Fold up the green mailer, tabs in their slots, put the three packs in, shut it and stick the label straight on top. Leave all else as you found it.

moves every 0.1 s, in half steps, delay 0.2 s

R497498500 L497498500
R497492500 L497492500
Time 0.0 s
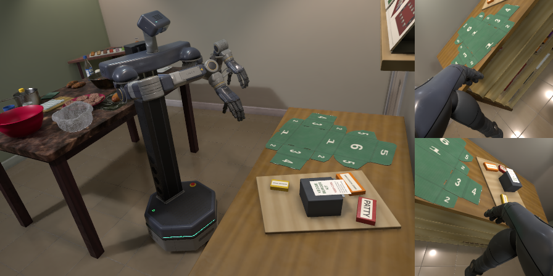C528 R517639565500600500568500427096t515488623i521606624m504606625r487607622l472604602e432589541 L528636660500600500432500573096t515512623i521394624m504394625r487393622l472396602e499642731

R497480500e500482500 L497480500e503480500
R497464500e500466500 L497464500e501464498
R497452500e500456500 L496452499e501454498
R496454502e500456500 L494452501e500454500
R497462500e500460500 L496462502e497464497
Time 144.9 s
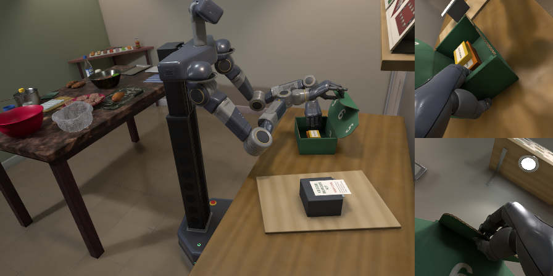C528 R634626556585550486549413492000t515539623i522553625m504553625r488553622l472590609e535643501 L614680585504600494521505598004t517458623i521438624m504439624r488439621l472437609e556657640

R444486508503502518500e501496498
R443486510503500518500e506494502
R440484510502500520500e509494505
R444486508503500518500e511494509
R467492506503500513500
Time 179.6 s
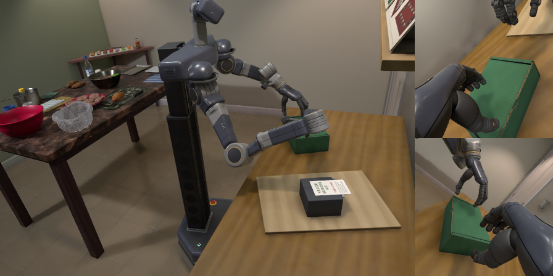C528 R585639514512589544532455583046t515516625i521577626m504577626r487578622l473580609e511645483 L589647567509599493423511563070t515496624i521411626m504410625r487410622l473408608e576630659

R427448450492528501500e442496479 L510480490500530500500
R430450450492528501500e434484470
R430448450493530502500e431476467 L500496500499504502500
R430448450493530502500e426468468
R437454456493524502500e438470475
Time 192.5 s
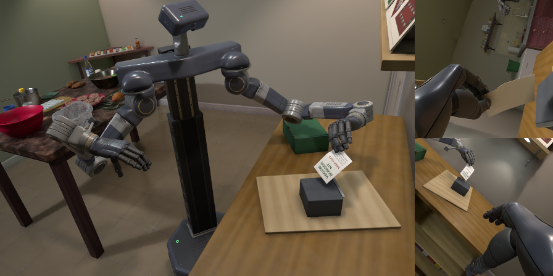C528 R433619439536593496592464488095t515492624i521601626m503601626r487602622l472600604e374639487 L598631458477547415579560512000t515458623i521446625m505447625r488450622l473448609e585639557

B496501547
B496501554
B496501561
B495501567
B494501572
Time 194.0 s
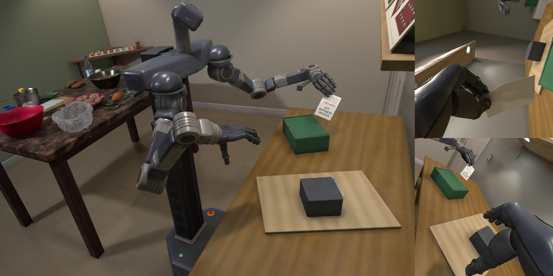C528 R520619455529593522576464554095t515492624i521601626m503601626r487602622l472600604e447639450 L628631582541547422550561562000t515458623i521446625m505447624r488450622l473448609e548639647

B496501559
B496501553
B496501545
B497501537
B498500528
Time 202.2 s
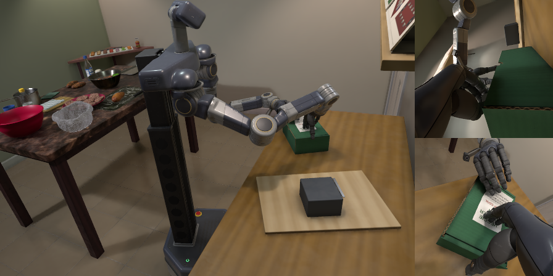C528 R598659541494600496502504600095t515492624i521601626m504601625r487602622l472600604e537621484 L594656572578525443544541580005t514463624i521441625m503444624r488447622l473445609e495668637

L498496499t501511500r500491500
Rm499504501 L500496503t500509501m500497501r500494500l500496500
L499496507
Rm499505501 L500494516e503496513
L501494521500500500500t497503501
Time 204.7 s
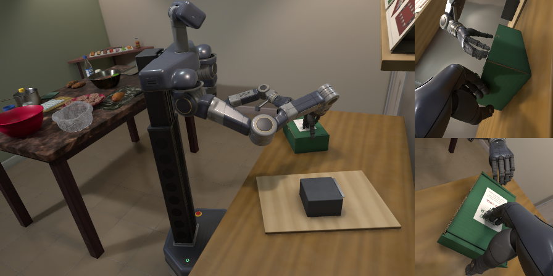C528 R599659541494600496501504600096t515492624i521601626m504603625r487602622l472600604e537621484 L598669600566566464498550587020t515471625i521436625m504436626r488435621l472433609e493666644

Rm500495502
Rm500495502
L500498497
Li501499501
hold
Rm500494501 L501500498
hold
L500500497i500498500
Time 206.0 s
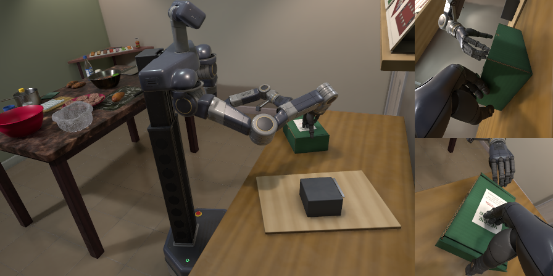C528 R598659545494600496503505600090t515492624i521601626m504592625r487602622l472600604e538621485 L600669600565566463499550587020t515471625i521436625m504436626r488435621l472433609e495665647

R493510533m501514502
R494512536m500517501
R495512537m500520500
R496512543m500526500 Li499497501
R495512547m500530499r500501500 L498502496i500494501m501498500
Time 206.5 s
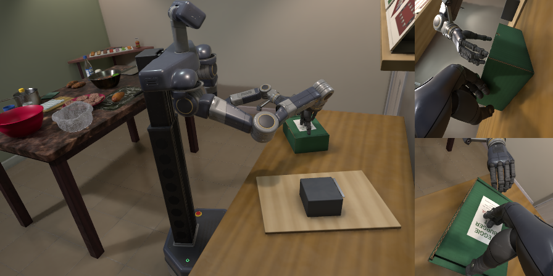C528 R598659554494600495504506600087t515491624i521601626m504585625r487602622l472600604e540621490 L600668600565566463499550586018t515471625i521440625m503438625r488435621l472433609e496664647

R497514542m500529498e510492529 Li500493501
R498514537m500522497e510490529 Li500493501m501498500
R495492532m499527496e511486524 L497480503
R492456509m499518496e511472509 L495444519m501497501
R482428480500504500500m499497500 L485422531502500507500m500499501
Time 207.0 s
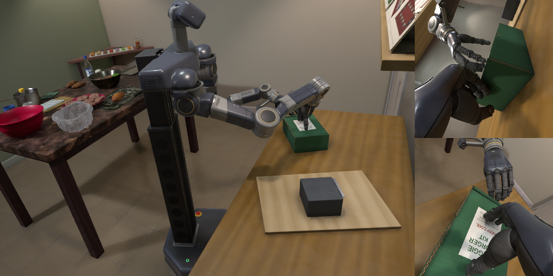C528 R598658563493600494503506600096t515492624i521601626m505615624r487602622l472600604e542619496 L600667601565566462499550586021t515471625i521434626m504436625r488435621l472433609e496664648

R463432454503512497500m500485503 L469422529503498515500i500503499
R446450433507518495500m500484503 L452430520503496525500m499501500
R440460422509522495500m500489502 L443438516502496533500
R439466419508522496500e441528411 L440442516502496535500e507460555
R438466421508522496500m500498500e437524420 L440444516501496537500e508454556
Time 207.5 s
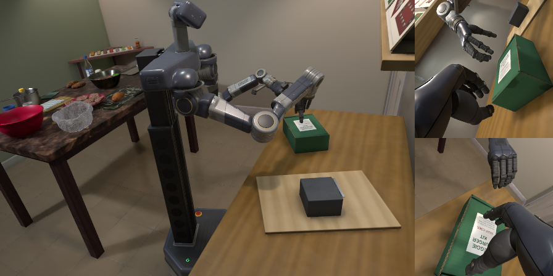C528 R588643551496600499516502599096t515492624i521601626m504604625r487602622l472600604e535621479 L591648608553577465489548587021t515471625i521435625m504435626r488435621l472433609e498657659

R437466422508522496500e432526429 L439446517501496537500
R438466421507522495500e428524436 L439444517501498537500
R437466420507522495500e425524444 L439444515502498538500
R437466420508522496500e422522449 L439446515502496538500
R438466421508522496500 L454458512500496528500
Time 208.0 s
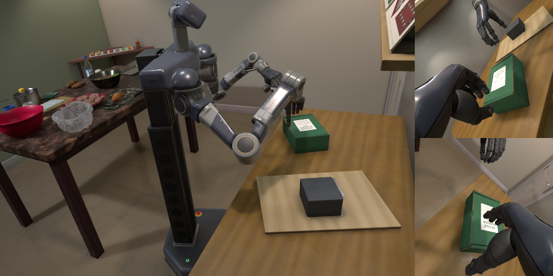C528 R572634530502600506536493593095t515492624i521601626m504602625r487602622l472600604e516628460 L574634613525591468471539587021t515471625i521435625m504435626r488435621l472433609e499644673

R438466421508522496500 L476480507500498513500
R438466421508522496500
R438466421508522496500
R451474439505516497500
R474488471
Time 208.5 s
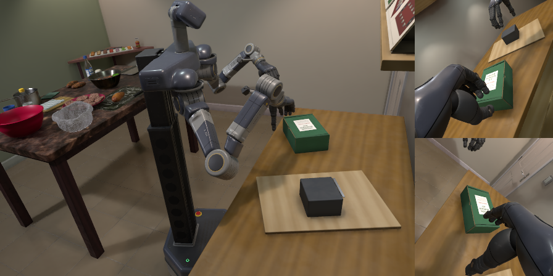C528 R555625509509599513555484582095t515492624i521601626m504602625r487602622l472600604e494634451 L567628614514594469464534587021t515471625i521435625m504435626r488435621l472433609e500639677

R495496493500500500500
hold
hold
R497500500500500500500
L496498499
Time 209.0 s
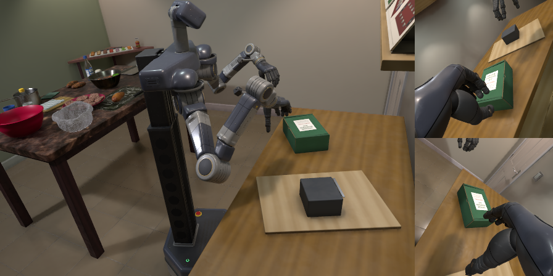C528 R553623505510598514557483580095t515492624i521601626m504602625r487602622l472600604e491635451 L567629614514594469464534587021t515471625i521435625m504435626r488435621l472433609e500639677

L494498501
hold
L497498500
hold
hold
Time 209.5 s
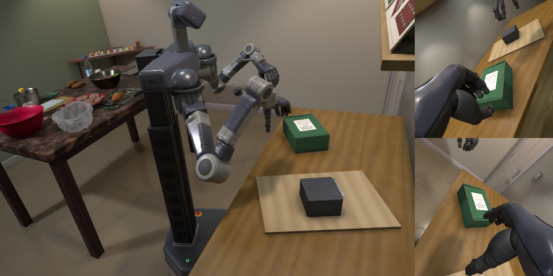C528 R553623505510598514557483580095t515492624i521601626m504602625r487602622l472600604e491635451 L567628614514594469464534587021t515471625i521435625m504435626r488435621l472433609e500639677

hold
hold
hold
hold
hold
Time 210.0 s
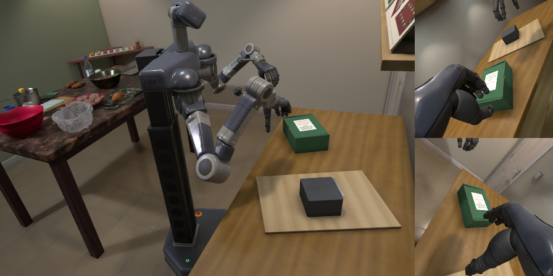C528 R553623505510598514557483580095t515492624i521601626m504602625r487602622l472600604e491635451 L567628614514594469464534587021t515471625i521435625m504435626r488435621l472433609e500639677

hold
hold
hold
hold
hold
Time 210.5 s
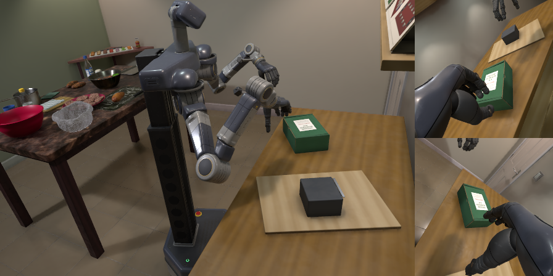C528 R553623505510598514557483580095t515492624i521601626m504602625r487602622l472600604e491635451 L567628614514594469464534587021t515471625i521435625m504435626r488435621l472433609e500639677

done
